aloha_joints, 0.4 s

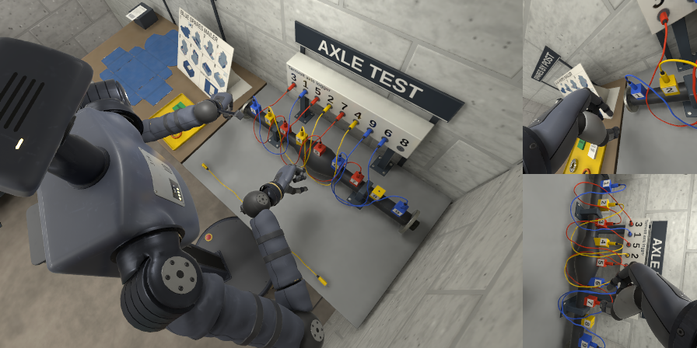R joints 34 37 -79 128 -13 -72 9, 439 -63 224, 67 -31 -67, 43 90 1, 12, tips 15 28 125, 15 66 126, 6 43 74, -10 40 66, -21 39 60. L joints -17 29 -10 135 -21 -100 65, 355 347 197, 3 17 -99, -63 -76 -14, 12, tips 15 -28 125, 15 -66 126, 6 -43 74, -10 -40 66, -21 -39 60. Torso joints 914. Base. Camera 270 -334 1027, 7 42 -91, 88 -46 -14
[-0.290, 0.503, -0.183, 2.351, -0.363, -1.737, 1.140, 0.12, 0.015, -0.028, 0.125, 0.015, -0.066, 0.126, 0.006, -0.043, 0.074, -0.010, -0.040, 0.066, -0.021, -0.039, 0.060, 0.585, 0.642, -1.375, 2.236, -0.223, -1.250, 0.150, 0.12, 0.015, 0.028, 0.125, 0.015, 0.066, 0.126, 0.006, 0.043, 0.074, -0.010, 0.040, 0.066, -0.021, 0.039, 0.060, 0.914, 0.000, 0.000, 0.000]

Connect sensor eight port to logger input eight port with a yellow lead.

[-0.297, 0.531, -0.354, 2.336, -0.484, -1.856, 1.017, 0.12, 0.015, -0.028, 0.125, 0.015, -0.066, 0.126, 0.006, -0.043, 0.073, -0.010, -0.040, 0.066, -0.021, -0.039, 0.060, 0.412, 0.784, -1.379, 2.234, -0.452, -1.306, 0.373, 0.12, 0.015, 0.028, 0.125, 0.015, 0.066, 0.125, 0.006, 0.044, 0.074, -0.010, 0.040, 0.066, -0.021, 0.039, 0.060, 0.914, 0.000, 0.000, 0.001]
